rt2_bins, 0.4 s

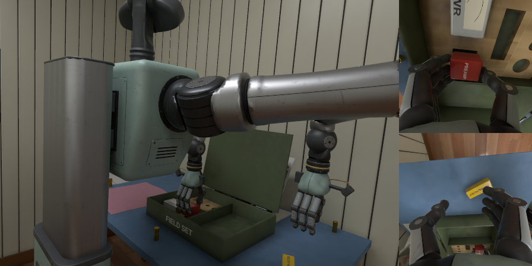R 407 -353 962, 1 1 -100, -100 1 -1, 66, tips 0 -43 145, 23 41 147, 0 41 147, -23 41 147. L 356 79 872, 0 -1 -100, 100 2 0, 51, tips 0 34 145, 23 -34 147, 0 -35 147, -23 -28 146. Base. Camera -320 -614 1266, 70 70 -11, 71 -70 7

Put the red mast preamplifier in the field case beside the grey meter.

0 128 128 128 128 128 128 121 128 128 128 128 128 128 128 128 128 128 128 128 127 128 121 126 127 130 183 128 128 128 128 128 128 128 128 128 128 128 128 128 128 128
